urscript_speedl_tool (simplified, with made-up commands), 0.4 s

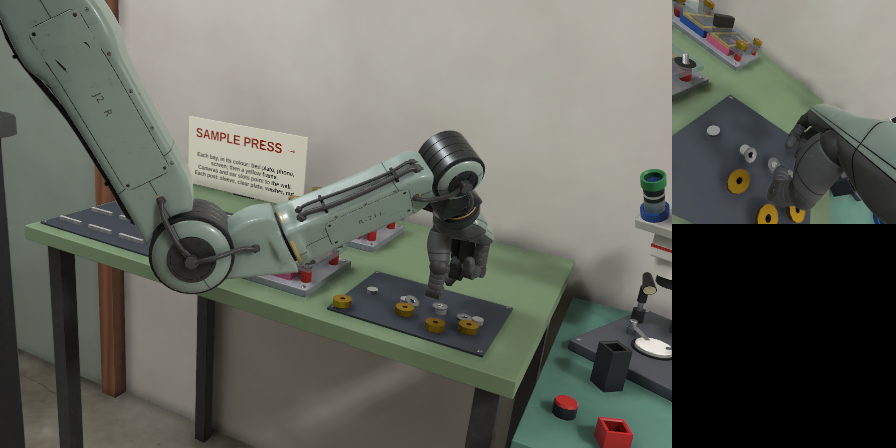R 206 396 919, 0 100 1, 50 -1 87, 19, tips 22 30 129, 23 83 131, 8 52 90, -13 49 79. Camera 431, 3 31 95, 100 -8 0

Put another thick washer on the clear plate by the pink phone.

speedl(in_tool([0.000, 0.000, 0.063, -0.01, -0.02, 0.00]), a=5)
rq_move(213)
set_thumb([0.000, 0.000, 0.000])
set_index([0.000, 0.000, 0.000])
set_middle([0.000, 0.000, 0.000])
set_ring([0.000, 0.000, 0.000])
